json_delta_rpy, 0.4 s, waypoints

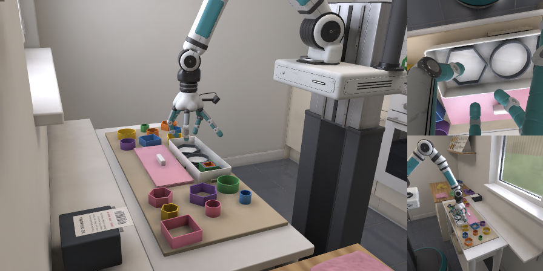R 498 -115 92, 1 1 -100, 90 45 2, 61, tips 0 -38 147, 113 -37 129, 23 32 147, -22 31 146, -113 -37 129. Base. Camera 931 946 496, -40 -85 -34, -91 41 2

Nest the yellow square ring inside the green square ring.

{"arm": {"position": {"x": 2.4, "y": -79.3, "z": -0.6}, "rotation": {"roll": -0.1, "pitch": 0.5, "yaw": -28.7}, "grip": 0.39, "thumb": {"thumb_x": 0.0, "thumb_y": 0.4, "thumb_z": -0.3}, "index": {"index_x": -0.3, "index_y": 0.9, "index_z": 0.3}, "middle": {"middle_x": 0.7, "middle_y": -0.2, "middle_z": 0.1}, "ring": {"ring_x": 0.1, "ring_y": -0.2, "ring_z": 0.0}, "little": {"little_x": 0.4, "little_y": 0.6, "little_z": 0.2}}, "base": {"forward": -0.2, "left": -0.1, "turn_left": 0.0}}
